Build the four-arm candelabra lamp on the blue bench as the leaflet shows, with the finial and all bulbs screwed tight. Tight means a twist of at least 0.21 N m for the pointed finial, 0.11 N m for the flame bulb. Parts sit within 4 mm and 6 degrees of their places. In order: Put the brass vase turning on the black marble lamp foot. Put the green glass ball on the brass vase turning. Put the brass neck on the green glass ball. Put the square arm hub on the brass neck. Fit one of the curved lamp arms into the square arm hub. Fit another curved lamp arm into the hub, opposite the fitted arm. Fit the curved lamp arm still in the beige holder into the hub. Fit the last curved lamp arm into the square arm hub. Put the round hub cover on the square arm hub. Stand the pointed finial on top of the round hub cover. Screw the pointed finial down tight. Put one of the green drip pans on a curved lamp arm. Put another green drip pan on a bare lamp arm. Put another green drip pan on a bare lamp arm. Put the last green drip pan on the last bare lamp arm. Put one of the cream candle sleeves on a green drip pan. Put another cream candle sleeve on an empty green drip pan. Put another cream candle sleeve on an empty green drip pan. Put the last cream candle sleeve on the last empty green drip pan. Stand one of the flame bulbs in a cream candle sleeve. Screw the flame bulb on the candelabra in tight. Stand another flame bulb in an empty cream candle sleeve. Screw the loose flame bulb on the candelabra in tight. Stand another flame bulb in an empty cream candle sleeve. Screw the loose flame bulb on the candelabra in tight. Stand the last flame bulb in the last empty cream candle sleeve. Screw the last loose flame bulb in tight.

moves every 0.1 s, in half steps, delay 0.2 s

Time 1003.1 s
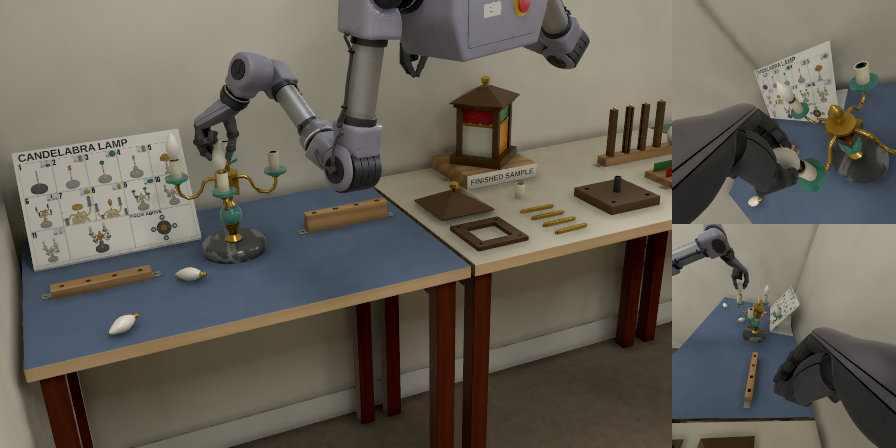C523 R551615758495594467400495499000t515541624i521552625m505549625r488541560l473539555e643599737 L433635664499600499586500449025t515474624i522434625m505433625r489460561l473462556e503625599

L504500500502608498500
L504500500502608498500i500506499r500499497l500499498
L504500498502608498500
L502500500502604496500
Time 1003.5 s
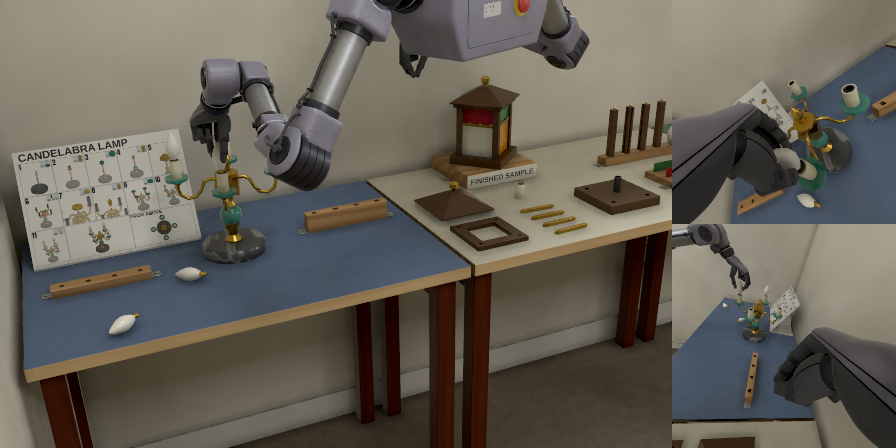C523 R550615758495594467400495499000t515541624i521552625m505549625r488541560l473539555e643599737 L433635663499600499526499403025t515474624i522434625m505434625r489460558l473462554e479605572

L500500500500604496500t501485496r500499499l500499498
L500500500500606498500
L500500500502608498500
L500498500500600498500m500506498r500498499l500499499
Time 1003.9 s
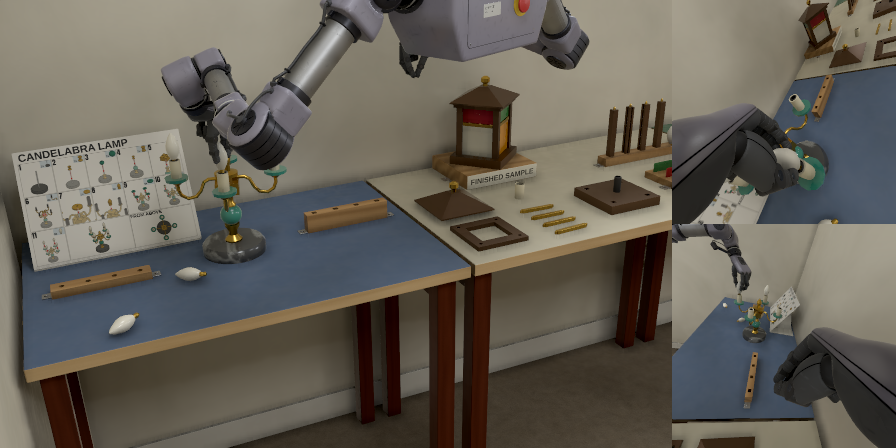C523 R550615758495594467400495499000t515541624i521552625m505549625r488541560l473539555e643599737 L433635663499600499452499412025t515474624i522434625m505434625r488458556l472461551e467601580

L502498502500564498500
L502498502498526498500
L500500500498506500500
hold
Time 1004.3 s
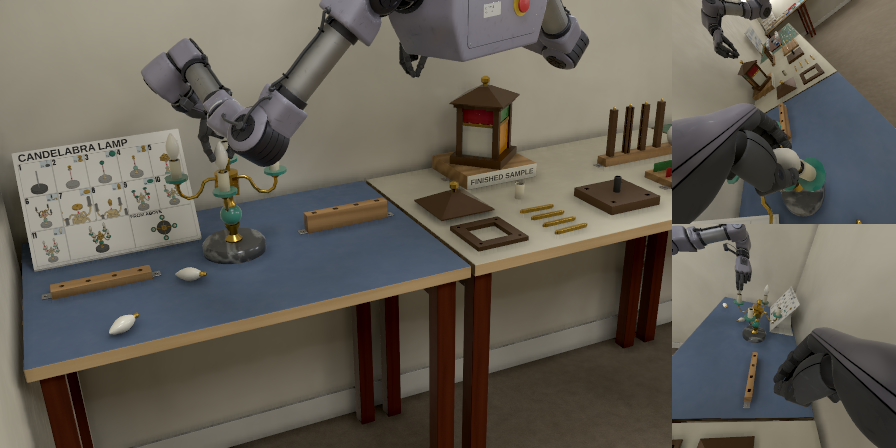C523 R550615758495594467400495499000t515541624i521552625m505549625r488541560l473539555e643599737 L433635663500600500417500444025t515474624i522434625m505434625r488457555l472460550e465605595

hold
L498500500t500489497i500505498m500505498
L496500500500498500500t500496499i500502499m500502499
L496500500500492500500t500501500i500499500m500499500
L498500500500482500500
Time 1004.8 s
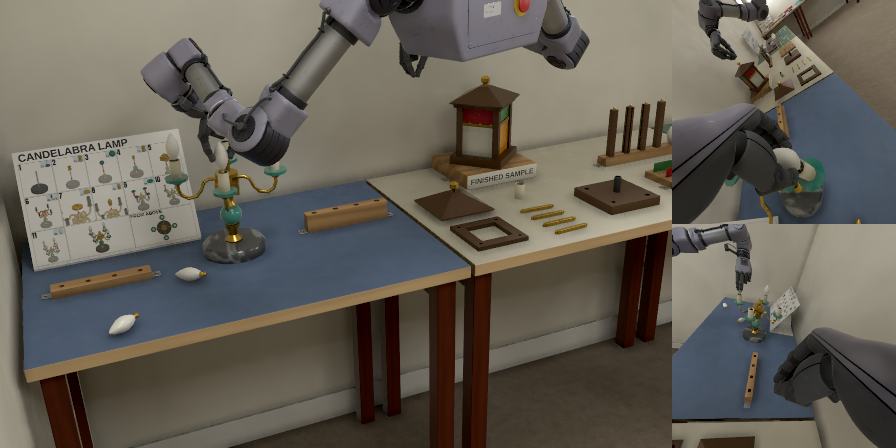C523 R550615758495594467400495499000t515541624i521552625m505549625r488541560l473539555e643599737 L433635663500600500417500444026t515474624i522433625m505433625r488457555l472460550e465605596

L498500500500448500500t500501500i500499500m500499500
L498500500500412500500t500501500i500499500
L500502498500394500500t500503500i500497500m500497500
L502500500502388500500t500504500i500495500m500494500r500501503l500501503
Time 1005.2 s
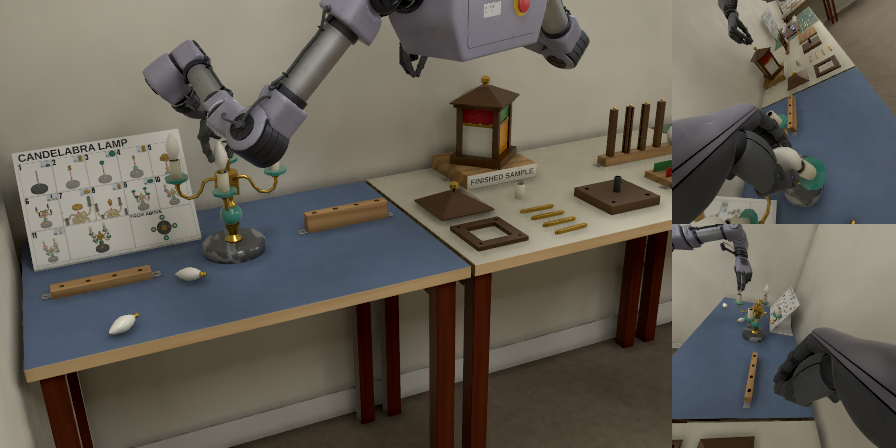C523 R550615758495594467400495499000t515541624i521552625m505549625r488541560l473539555e643599737 L433635663500600499442499419030t515476624i522431625m505431625r488457555l472460550e466602584

L502500502502392502500i500495500r500501505l500501504
L502500504502390502500i500497500m500497500r500501505l500501504
L502500504504388502500r500501505l500501505
L500500502502388502500i500501500m500501500r500501505l500501504
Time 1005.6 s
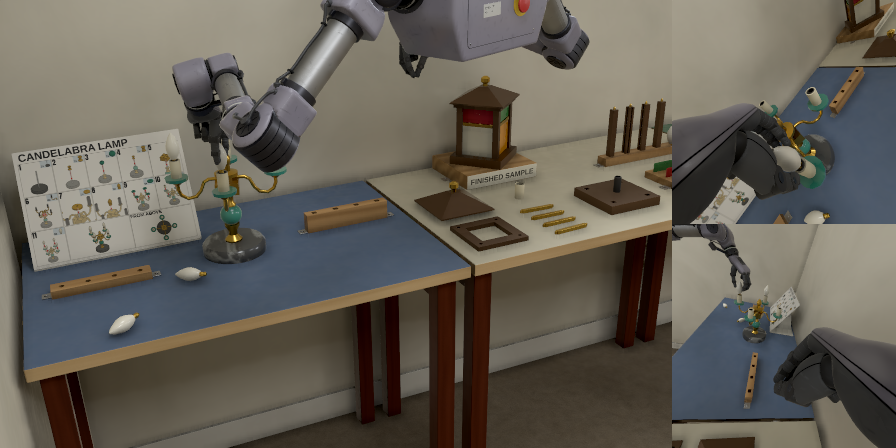C523 R550615758495594467400495500000t515541624i521552625m505549625r488541560l473539555e643599737 L433635663500600499527499404039t515479624i523426625m505426625r488458560l473461555e475602571

L500500500500390502500r500501504l500501504
L500498502500388502500r500501503
L502500502498386500500r500501502
L502500500498394500500
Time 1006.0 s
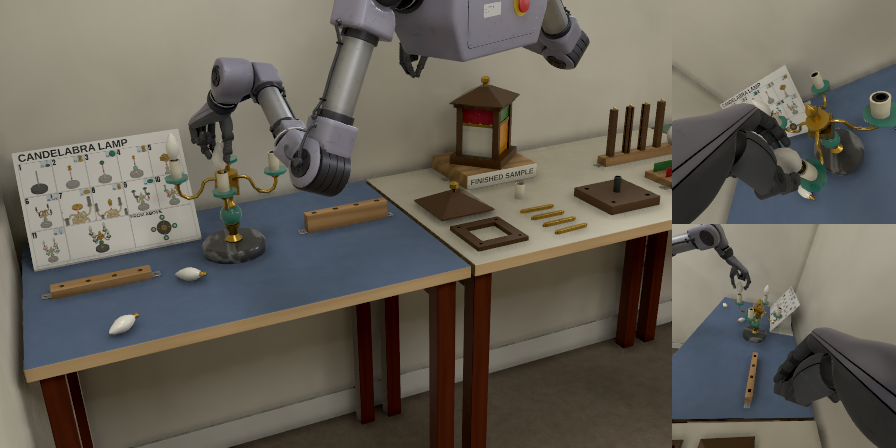C523 R550615758495594467400495499000t515541624i521552625m505549625r488541560l473539555e643599737 L432635664500600501582501443038t515480624i523427625m505427625r489459565l473462559e500623593

L502500502496434500500
L502500500496472500500
hold
hold
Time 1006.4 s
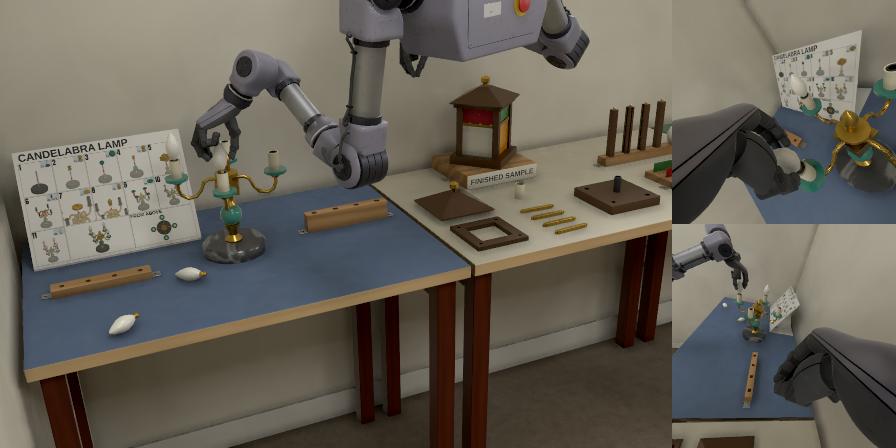C523 R550615758495594467400495499000t515541624i521552625m505549625r488541560l473539555e643599737 L433635664500600501599500490038t515480624i523427625m505427625r489460566l473462559e512627616

Lt500499500i500501500m500502500
L498500500t500496500i500505500m500505500
Lm500505500
L500500500500502500500t500496500i500505500m500505500
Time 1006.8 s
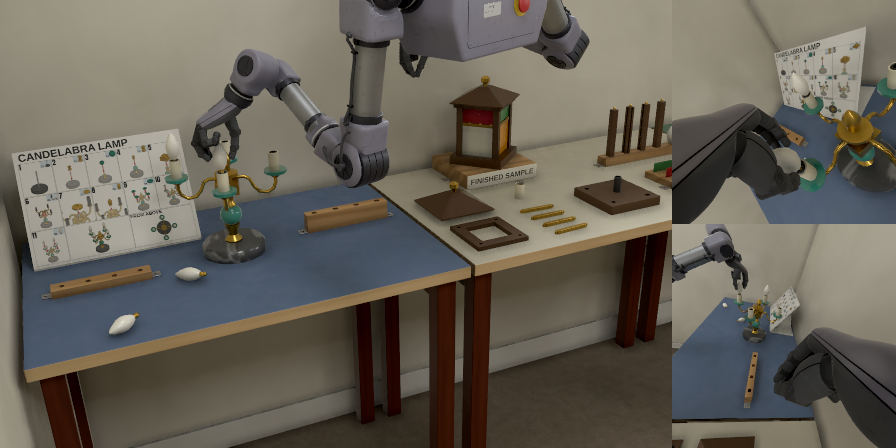C523 R550615758495594467400495499000t515541624i521552625m505549625r488541560l473539555e643599737 L433635664500600500599500490035t515479624i523428625m505429625r489460566l473462559e512627617

L500500500500504500500t500497500i500504500m500504500
L500500500500508500500t500501500i500501500m500501500
L500500500500514500500t500495499i500502499m500502499r500500499l500500499
L500500500500528500500t501488498i500504499m500505498r500500497l500500497
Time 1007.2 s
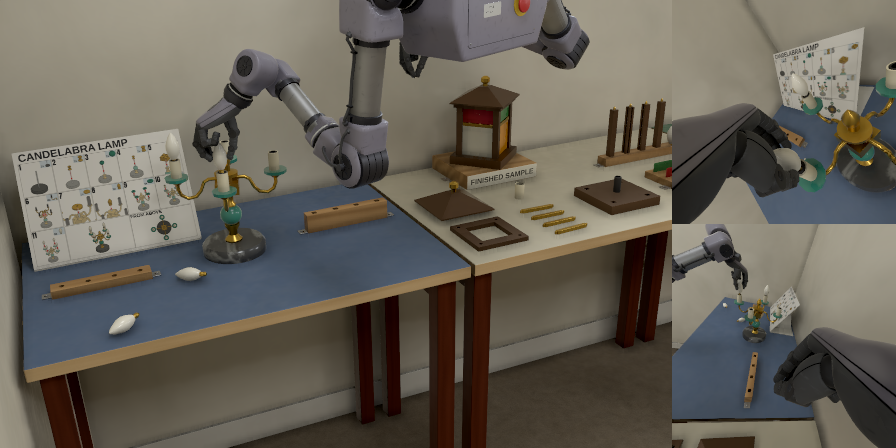C523 R550615758495594467400495499000t515541624i521552625m505549625r488541560l473539555e643599737 L433635664500600500599500487028t515476624i522433625m505433626r489460566l473462559e511627616

L500500500500558500500t501485496i500506498m500506497
L500500500500588500500r500500497
L502500500500604500500t501485497i499507499m500507498r500500497l500500498
L502500500502608500500t501485497l500500498
